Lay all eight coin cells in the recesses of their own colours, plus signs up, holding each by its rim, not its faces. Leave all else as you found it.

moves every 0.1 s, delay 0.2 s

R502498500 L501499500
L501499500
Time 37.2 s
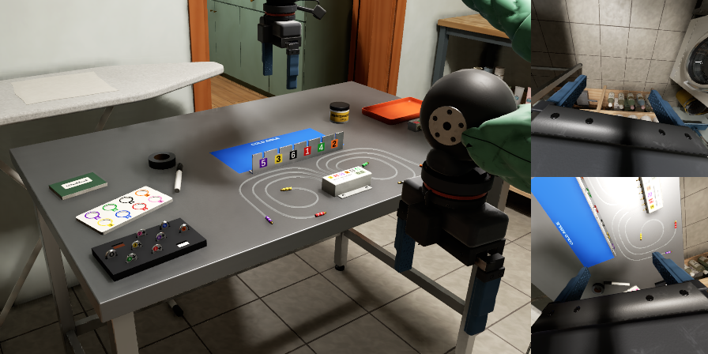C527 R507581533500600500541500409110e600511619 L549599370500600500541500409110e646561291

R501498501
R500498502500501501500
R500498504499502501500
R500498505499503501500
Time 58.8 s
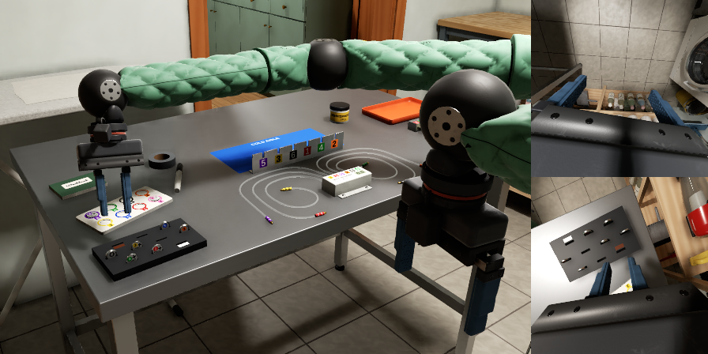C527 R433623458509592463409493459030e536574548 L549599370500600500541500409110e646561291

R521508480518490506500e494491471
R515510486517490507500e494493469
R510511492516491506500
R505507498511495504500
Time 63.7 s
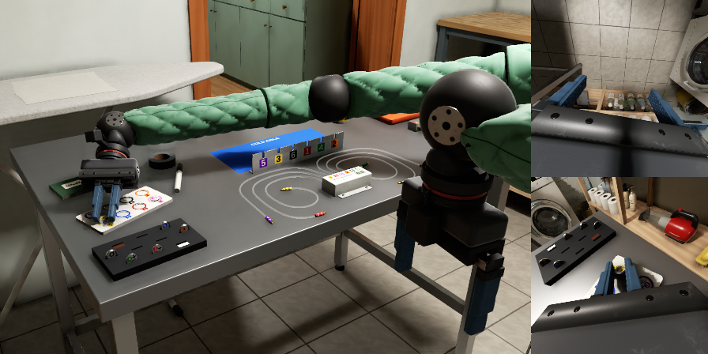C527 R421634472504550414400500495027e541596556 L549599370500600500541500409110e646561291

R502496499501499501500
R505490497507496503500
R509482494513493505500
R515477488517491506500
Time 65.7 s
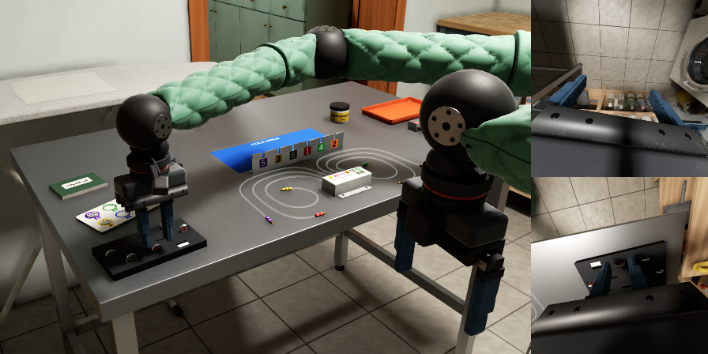C527 R453629445500600498420499441030e535566544 L549599370500600500541500409110e646561291

R502498500500500500500
R501499500 L501499500
R501506499
R501513499
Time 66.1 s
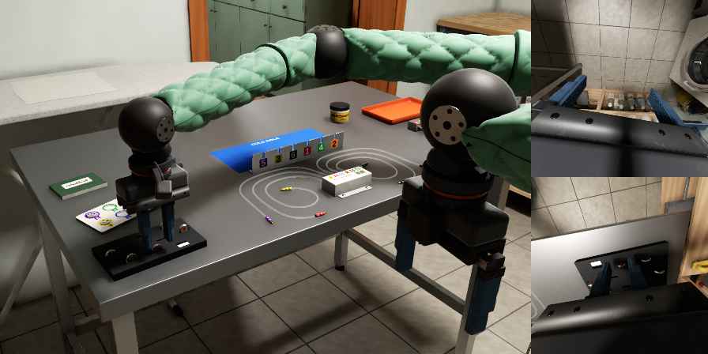C527 R453629445500600500420500440030e535566543 L549599370500600500541500409110e646561291

R502512499
R502506500
hold
hold
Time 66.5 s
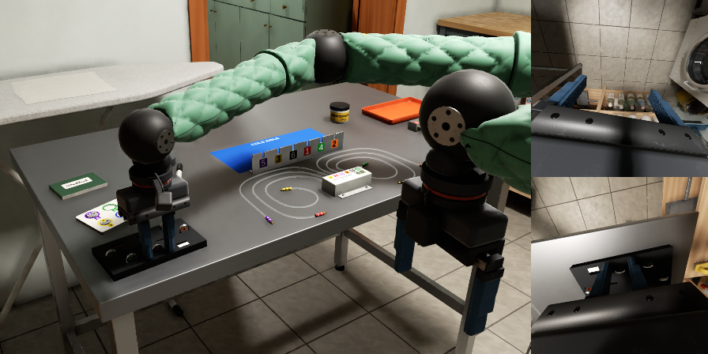C527 R453634445500600500420500440030e535568542 L548599370500600500541500409110e646561291

R501498500500500500486
hold
hold
hold
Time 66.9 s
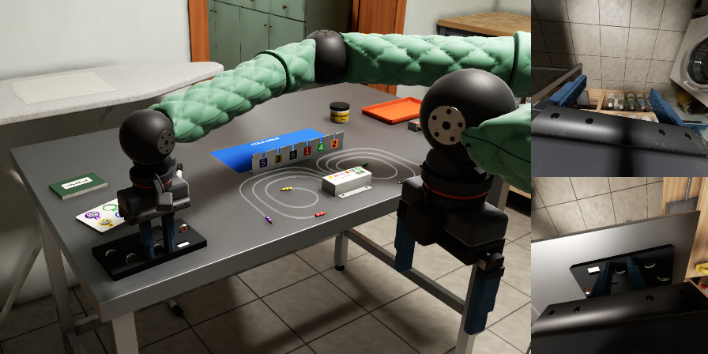C527 R453634445500600500420500440019e535568543 L549599370500600500541500409110e646561291

R501497500
R501492500
R501487500499500500500
R500480504493502496500
R497477510487504493500
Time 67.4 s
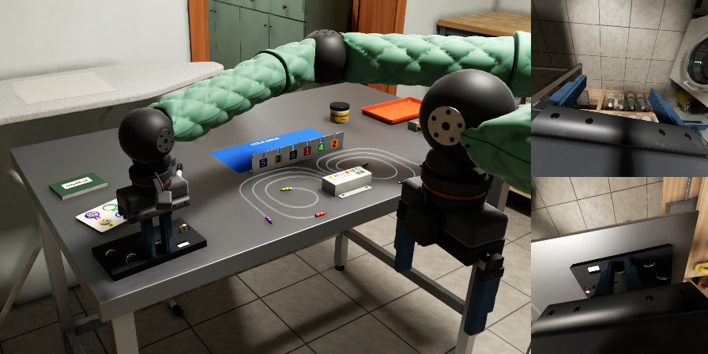C527 R453634445500600500420500440019e535568543 L549599370500600500541500409110e646561291

R492477521483505491500e502509513
R489480529482505490500e503510515
R488485533483504490500
R487490535483505490500
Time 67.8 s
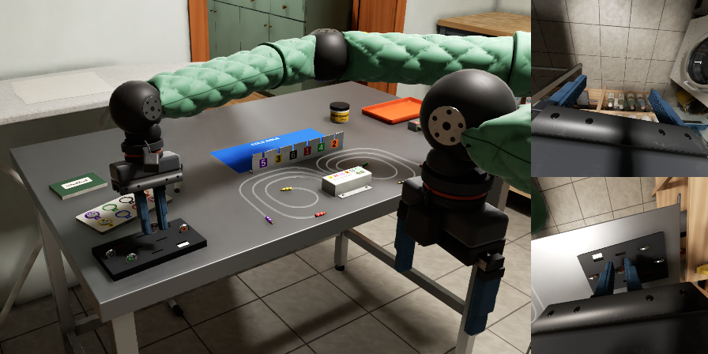C527 R451624451509598481417497445019e536569549 L549599370500600500541500409110e646561291

R487494535483505491500
R486496536482505491500
R487498535482504491500
R487500534483504490500e500517496
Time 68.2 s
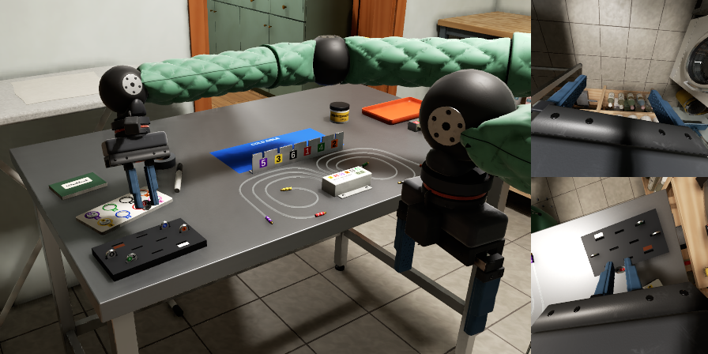C527 R445621465520588457413496451019e539574559 L549599370500600500541500409110e646560291

R487504535483505490500
R487507534483505491500
R489513530483505491500 L502498499
R492517522484505491500
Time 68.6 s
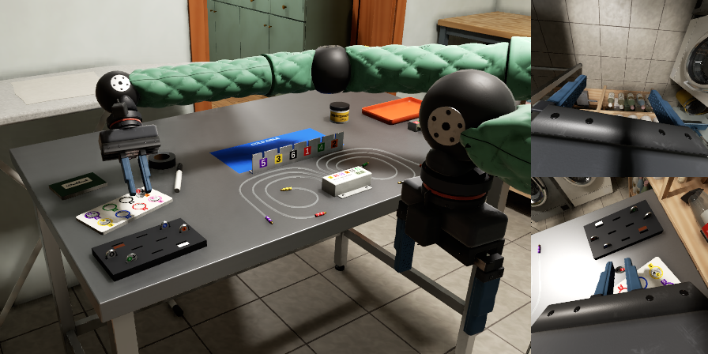C527 R439623480528571435409497458019e541581564 L549599370500600500541500409110e646561291

R496518514487504493500
R499515508491502495500
R501507502495501498500
hold
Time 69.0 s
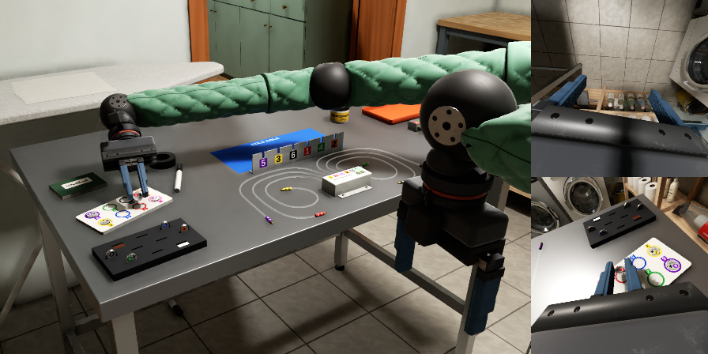C527 R435630489531552420407499464019e542591563 L549599370500600500541500409110e646561291

R502498499500500500500
hold
R502498499
L500499500
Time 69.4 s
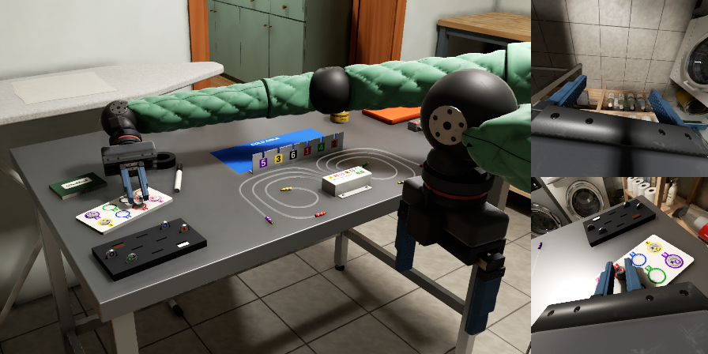C527 R435631489531550419407500464019e542593562 L549599370500600500541500409110e646561291

hold
hold
R502497500
hold
R502497499
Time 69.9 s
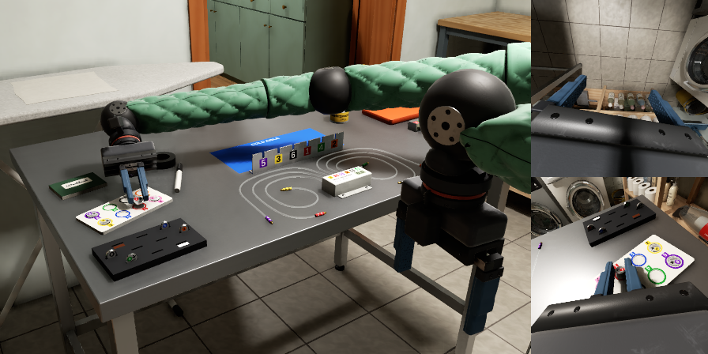C527 R435631489531550419407500464019e542593561 L548599370500600500541500409110e646561291

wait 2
R503501499
R503504499
R502505499
R502502500500500500511
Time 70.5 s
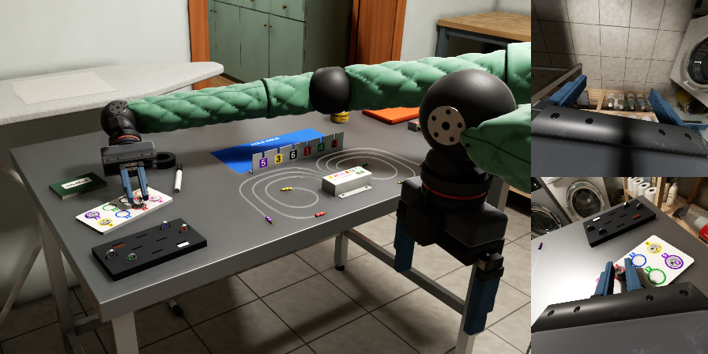C527 R435631489531550419407500464019e542593561 L548599370500600500541500409110e646561291

hold
R502498500
hold
R502497498501500501500
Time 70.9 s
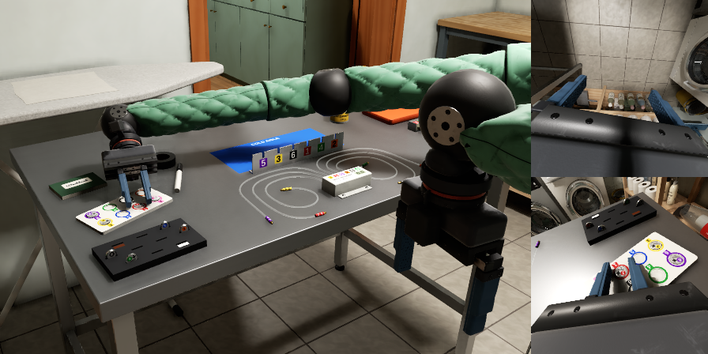C527 R435633489531550419407500464030e542594561 L548599370500600500541500409110e646561291

R503489494507498504500
R505481488514497508500
R506476477517495510500e492473486
R507480469517495510500e491475480
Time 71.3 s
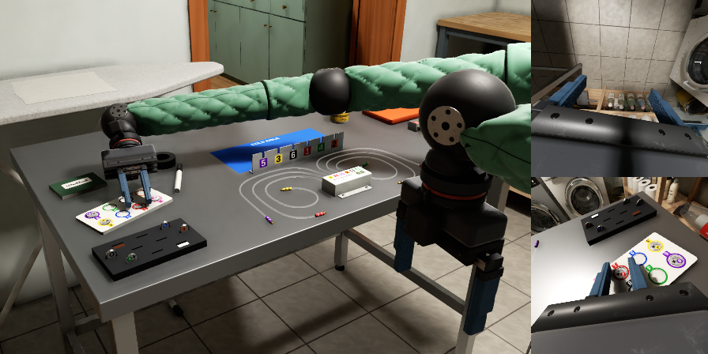C527 R435633488531553421407500463030e542593561 L548599370500600500541500409110e646561291

R508483462517495509500e489478473 L502499499
R508489462518496510500e489482472
R508491460518495510500e489482467
R508493462517495510500e489482465
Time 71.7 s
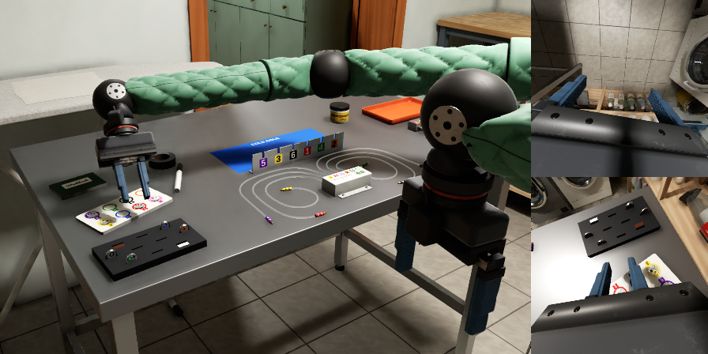C527 R437625476527574438410497457030e540582560 L549599370500600500541500409110e646561291

R508494460517495510500
R508496461518496510500
R508499460518495510500 L501498500
R508502462517495510500
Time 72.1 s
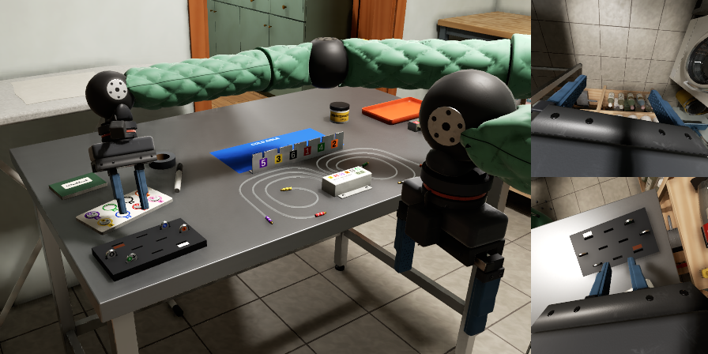C527 R440623460519590461414496450030e537573551 L549599370500600500541500409110e646561291

R508505464517495510500
R507508468517496509500e494491451
R505510478513497507500
R503510486509498505500
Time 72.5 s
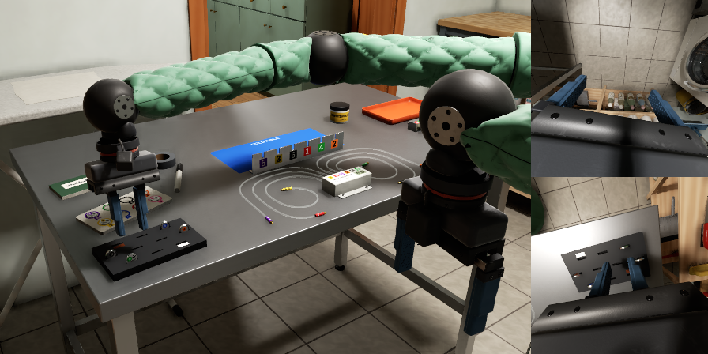C527 R443625444507599486418498443030e534567537 L549599370500600500541500409110e646561291

R502506495504499503500
R502501498
hold
hold
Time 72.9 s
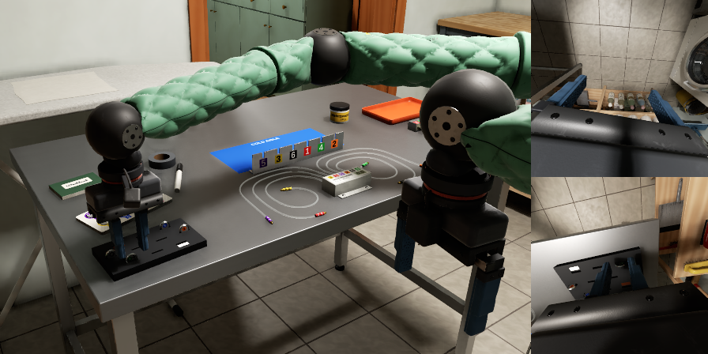C527 R444629437500600500420500440030e533565529 L549599370500600500541500409110e646561291

hold
R501498500
R501499501
hold
hold
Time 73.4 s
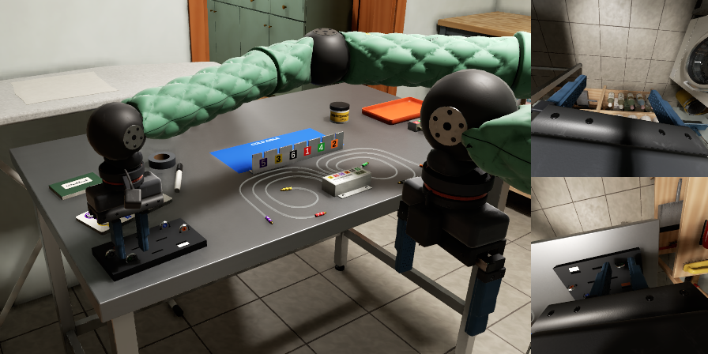C527 R444629437500600500420500440030e533565529 L549599370500600500541500409110e646561291

R501498500
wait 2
R501506500
R501512500
R501513500
